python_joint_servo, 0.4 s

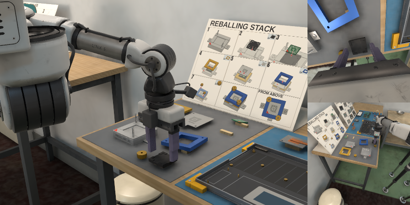R joints -93 102 96 140 -93 -77 -65, 526 130 35, 0 0 -100, 34 -94 0, 65. Torso joints 609. Base. Camera 189 -650 471, 36 87 -34, 92 -40 -5
arm.servo_j([-1.632, 1.776, 1.676, 2.438, -1.629, -1.346, -1.133])
arm.gripper.move(0.065)
torso.move(0.609)
base.move(0.000, 0.000, 0.000)

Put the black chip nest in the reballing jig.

arm.servo_j([-1.624, 1.761, 1.710, 2.437, -1.591, -1.336, -1.142])
arm.gripper.move(0.025)
